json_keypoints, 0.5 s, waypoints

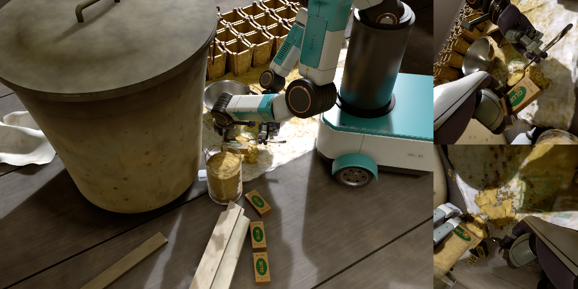R 310 112 79, -9 100 -1, 4 -1 -100, 0, tips 15 41 121, 23 54 121, 6 55 122, -8 29 64, -17 31 56. L 428 162 86, 9 27 -96, -9 96 26, 36, tips 15 -19 122, 24 -71 123, 6 -71 122, -8 -28 65, -16 -31 57. Camera 182 1193 1204, 18 -67 -72, -98 -22 -4
{"right": {"points": [320.5, -7.5, 80.1, 309.3, 112.0, 88.8, 310.1, 111.9, 68.8], "thumb": [15.0, 41.4, 120.6], "index": [23.4, 54.0, 120.9], "middle": [6.1, 54.9, 122.2], "ring": [-7.9, 29.0, 64.0], "little": [-17.2, 30.9, 56.3]}, "left": {"points": [416.5, 128.8, 200.4, 425.2, 188.6, 93.0, 430.4, 134.4, 78.1], "thumb": [15.3, -19.4, 121.5], "index": [23.8, -70.7, 123.1], "middle": [6.5, -71.1, 122.5], "ring": [-7.7, -28.2, 65.0], "little": [-16.3, -30.9, 56.7]}}

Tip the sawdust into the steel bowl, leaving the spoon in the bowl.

{"right": {"points": [315.5, -33.9, 133.1, 312.6, 86.5, 134.5, 313.9, 85.1, 114.6], "thumb": [16.5, 52.4, 115.6], "index": [22.2, 48.8, 118.9], "middle": [6.1, 51.1, 120.4], "ring": [-8.2, 29.2, 63.1], "little": [-17.0, 31.0, 57.4]}, "left": {"points": [373.1, 146.5, 188.9, 376.9, 206.6, 83.0, 383.7, 167.5, 69.3], "thumb": [16.4, -29.9, 119.5], "index": [22.8, -62.7, 121.9], "middle": [6.3, -66.8, 121.4], "ring": [-7.9, -28.3, 63.2], "little": [-15.7, -31.0, 57.5]}}
